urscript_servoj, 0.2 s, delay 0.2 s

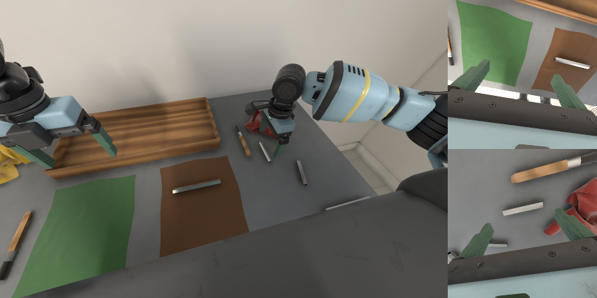R joints 99 51 -82 105 82 -90 -37, 486 -261 73, 1 1 -100, 100 0 1, 110. L joints 137 48 -104 115 -72 88 -116, 431 216 220, 0 0 -100, 0 -100 0, 110. Torso joints 452. Base. Head -14 52. Camera 159 -19 500, 60 -15 -78, -25 -97 0
servoj([1.7196, 0.8889, -1.4295, 1.8273, 1.4331, -1.5642, -0.6376]) # right
rq_move(0) # right
servoj([2.3956, 0.8403, -1.8232, 2.0010, -1.2580, 1.5325, -2.0250]) # left
rq_move(0) # left
set_torso([0.452])
set_base([0.000, 0.000, 0.0000])
set_head([-0.2504, 0.9006])

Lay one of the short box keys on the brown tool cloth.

servoj([1.7115, 0.8894, -1.4334, 1.8273, 1.4235, -1.5566, -0.6377]) # right
set_base([0.000, 0.000, -0.0001])
